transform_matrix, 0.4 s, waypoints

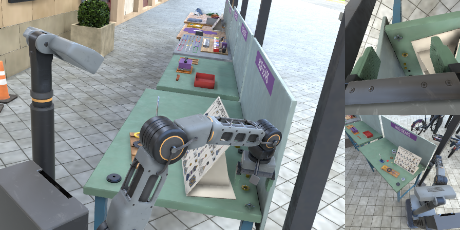R 497 -119 1023, 14 10 -99, -60 80 0, 88. Base. Camera -426 -556 1617, 70 61 -37, 69 -72 11
matrix: -0.790 -0.597 0.138 0.497 -0.589 0.802 0.100 -0.119 -0.170 -0.003 -0.985 1.023; gripper: 0.088
base: 0.000 0.000 0.000

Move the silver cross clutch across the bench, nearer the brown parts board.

matrix: -0.976 -0.156 0.153 0.508 -0.154 0.988 0.024 -0.115 -0.155 0.000 -0.988 0.998; gripper: 0.050
